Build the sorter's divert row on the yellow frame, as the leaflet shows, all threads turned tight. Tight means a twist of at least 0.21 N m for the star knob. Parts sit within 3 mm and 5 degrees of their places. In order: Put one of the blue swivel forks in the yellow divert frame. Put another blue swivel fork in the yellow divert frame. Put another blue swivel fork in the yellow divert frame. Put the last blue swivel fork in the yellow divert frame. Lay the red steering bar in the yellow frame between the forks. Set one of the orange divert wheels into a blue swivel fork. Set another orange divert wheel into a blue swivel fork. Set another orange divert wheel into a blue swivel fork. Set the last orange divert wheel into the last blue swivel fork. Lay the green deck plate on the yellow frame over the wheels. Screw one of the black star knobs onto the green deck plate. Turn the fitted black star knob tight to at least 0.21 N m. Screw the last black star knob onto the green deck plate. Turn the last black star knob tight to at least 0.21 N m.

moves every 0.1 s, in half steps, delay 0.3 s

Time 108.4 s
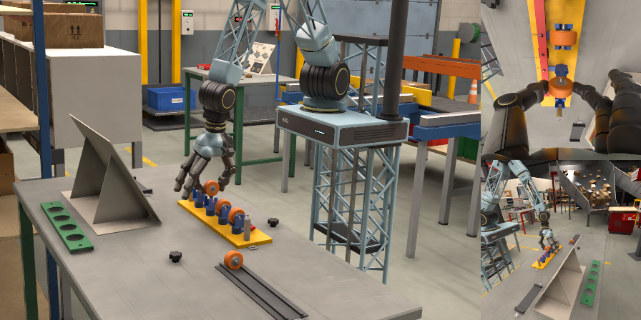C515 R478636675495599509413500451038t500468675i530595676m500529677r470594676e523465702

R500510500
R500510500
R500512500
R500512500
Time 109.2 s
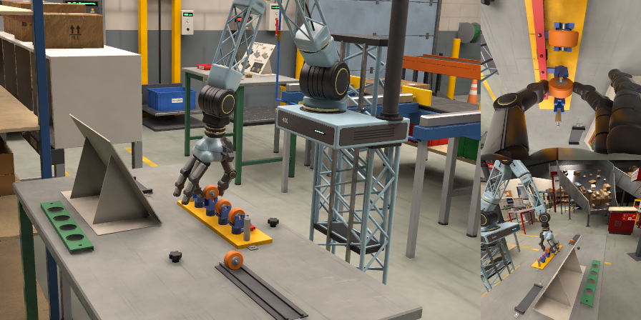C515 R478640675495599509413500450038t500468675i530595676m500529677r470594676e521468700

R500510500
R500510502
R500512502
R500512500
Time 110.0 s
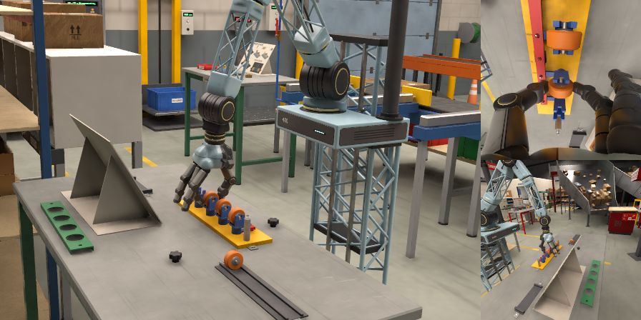C515 R478645675495599509413500450038t500468675i530595676m500529677r470594676e519471697

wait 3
Rt500512497m500480494
Rt500506499m500490498
R500498500t500499500m500499500
Rm500501500
R500498500
R500494500t500499500m500501500
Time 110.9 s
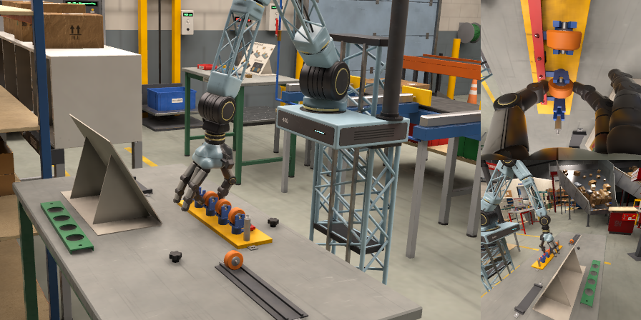C515 R478645675495599509413500450039t500467676i530595676m500529678r470594676e519470697

R500488500t500500499m500499500
R500470500t500496500m500503500
R501452494t500492500i500512494m500508500r500513494
R509440463498500499500i500517491m500509500r500520489
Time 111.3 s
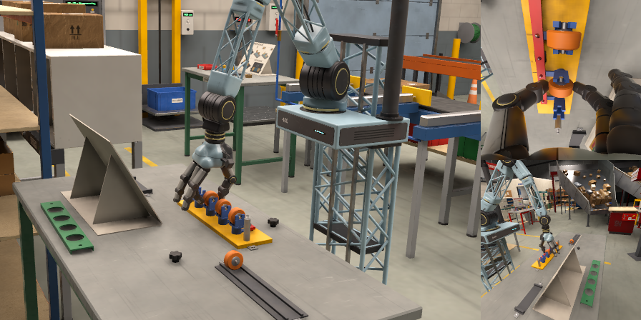C515 R478643675495599509413500450043t500466675i530595676m500531678r470594676e520470698

R517440424i500521487r500520489
R525458389497500497500i500518487r500515490
R529478372497500497500r500512490
R530492367497500497500i500508493r500508493
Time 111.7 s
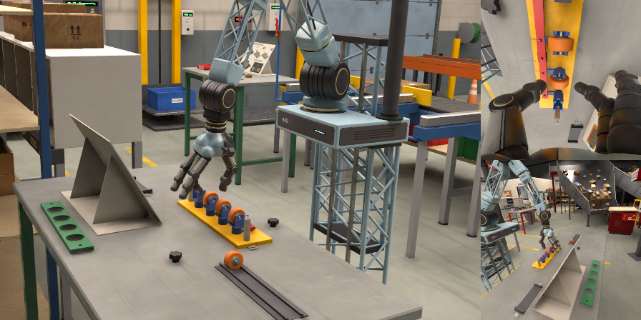C515 R480632668495600508413499450057t500459675i530610668m500539678r470611668e526464702

R529496365495500497500i500505496
R531496365495500497500r500503497
R530496367495500497500
R530496367493500498500r500503497
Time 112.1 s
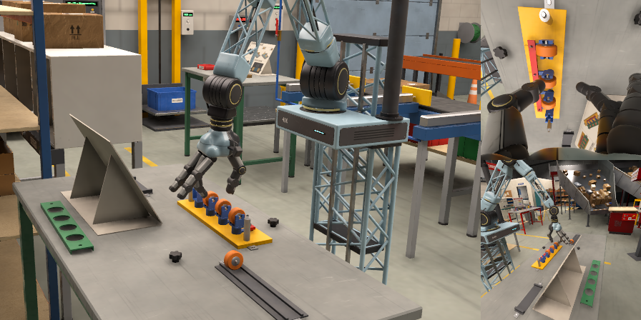C515 R485629641497600506413500450059t500458675i530623658m500540678r470619662e529469693

R530498367r500507494
R530500367493500498500
R530508369
R524530387496500499500
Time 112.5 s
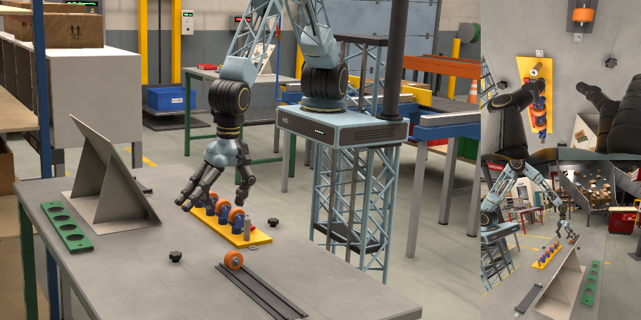C515 R490629617499600503413500450059t500458675i530625657m500540678r470617663e531475684

R520554411496500499500
R511564450
R502556483
R499532502
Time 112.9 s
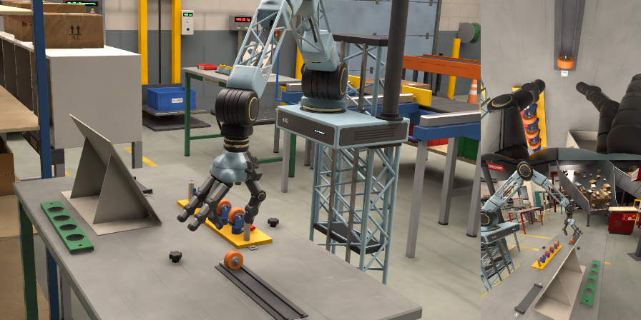C515 R496634590500600501413501451059t500458675i530625657m500540678r470625657e532490669

R499512502
hold
hold
R499500502
